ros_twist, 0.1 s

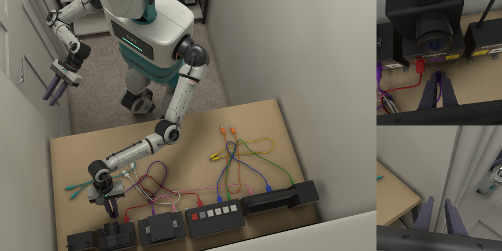R 488 -202 949, 86 -7 -50, -8 -100 0, 28. L 683 310 870, 31 35 -88, 75 -66 -1, 11. Base. Camera 688 590 2255, -33 -18 -93, -59 81 5

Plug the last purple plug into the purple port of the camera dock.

right_twist: {linear: {x: 0.000, y: 0.000, z: 0.000}, angular: {x: 0.00, y: 0.00, z: 0.00}}
right_gripper: {position: 0.028}
left_twist: {linear: {x: 0.000, y: 0.000, z: 0.000}, angular: {x: 0.00, y: 0.00, z: 0.00}}
left_gripper: {position: 0.000}
cmd_vel: {linear: {x: 0.000, y: 0.000}, angular: {z: 0.00}}
